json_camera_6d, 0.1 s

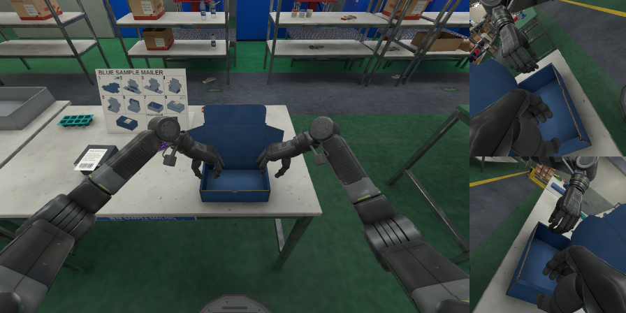R 124 58 676, -13 73 67, -98 -20 2, 31, tips 15 24 124, 21 70 125, 4 70 125, -13 70 122, -28 72 109. L -91 65 674, -1 72 70, -99 9 -11, 34, tips 15 -22 124, 21 -71 125, 4 -71 125, -12 -72 121, -27 -74 109. Base. Head 0 46. Camera 1446, 0 -69 -73
{"right": {"position": [0.124, 0.058, 0.676], "rotation": [-0.150, 0.653, -0.742, -0.980, -0.198, 0.024], "gripper": 0.031, "thumb": [0.015, 0.024, 0.124], "index": [0.021, 0.070, 0.125], "middle": [0.004, 0.070, 0.125], "ring": [-0.013, 0.070, 0.122], "little": [-0.028, 0.072, 0.109]}, "left": {"position": [-0.091, 0.065, 0.674], "rotation": [0.144, 0.690, -0.709, -0.990, 0.092, -0.111], "gripper": 0.034, "thumb": [0.015, -0.022, 0.124], "index": [0.021, -0.071, 0.125], "middle": [0.004, -0.071, 0.125], "ring": [-0.012, -0.072, 0.121], "little": [-0.027, -0.074, 0.109]}, "base": [0.000, 0.000, 0.000], "head": [-0.001, 0.803]}

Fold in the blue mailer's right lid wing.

{"right": {"position": [0.140, 0.050, 0.679], "rotation": [-0.278, 0.556, -0.783, -0.940, -0.325, 0.103], "gripper": 0.032, "thumb": [0.015, 0.023, 0.124], "index": [0.021, 0.070, 0.125], "middle": [0.004, 0.070, 0.125], "ring": [-0.013, 0.071, 0.122], "little": [-0.027, 0.073, 0.109]}, "left": {"position": [-0.073, 0.061, 0.675], "rotation": [0.284, 0.648, -0.706, -0.955, 0.130, -0.265], "gripper": 0.040, "thumb": [0.015, -0.019, 0.124], "index": [0.021, -0.075, 0.125], "middle": [0.004, -0.075, 0.125], "ring": [-0.012, -0.075, 0.121], "little": [-0.027, -0.077, 0.109]}, "base": [0.000, 0.000, 0.000], "head": [-0.002, 0.803]}
